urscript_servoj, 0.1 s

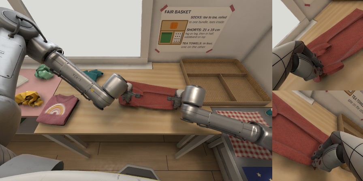R joints 35 47 -64 127 20 -87 81, 525 -160 883, -11 1 -99, 99 -4 -11, 0, tips 17 41 135, 26 53 136, 6 52 136, -11 51 131. L joints 84 50 -118 134 27 -68 122, 497 111 922, -12 1 -99, -99 5 12, 0, tips 18 -45 134, 26 -56 136, 7 -47 134, -11 -51 132. Torso joints 794. Base. Head 9 52. Camera 130 11 1486, 61 9 -79, 15 -99 0
servoj([0.6107, 0.8252, -1.1187, 2.2138, 0.3568, -1.5261, 1.4151]) # right
rq_move(255) # right
set_thumb([0.017, 0.041, 0.135]) # right
set_index([0.026, 0.053, 0.136]) # right
set_middle([0.006, 0.052, 0.136]) # right
set_ring([-0.011, 0.051, 0.131]) # right
servoj([1.4747, 0.8788, -2.0579, 2.3449, 0.4645, -1.1941, 2.1221]) # left
rq_move(255) # left
set_thumb([0.018, -0.045, 0.134]) # left
set_index([0.026, -0.056, 0.136]) # left
set_middle([0.007, -0.047, 0.134]) # left
set_ring([-0.011, -0.051, 0.132]) # left
set_torso([0.794])
set_base([0.000, 0.000, 0.0000])
set_head([0.1498, 0.9001])

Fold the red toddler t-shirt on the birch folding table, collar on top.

servoj([0.6387, 0.8254, -1.0934, 2.1934, 0.4484, -1.5332, 1.3917]) # right
set_thumb([0.023, 0.087, 0.109]) # right
set_index([0.018, 0.029, 0.122]) # right
set_middle([0.005, 0.038, 0.127]) # right
set_ring([-0.011, 0.052, 0.131]) # right
servoj([1.5284, 0.8885, -2.0281, 2.2881, 0.6043, -1.1057, 2.0383]) # left
set_thumb([0.024, -0.087, 0.109]) # left
set_index([0.019, -0.030, 0.122]) # left
set_middle([0.005, -0.039, 0.128]) # left
set_base([0.000, 0.000, 0.0001])
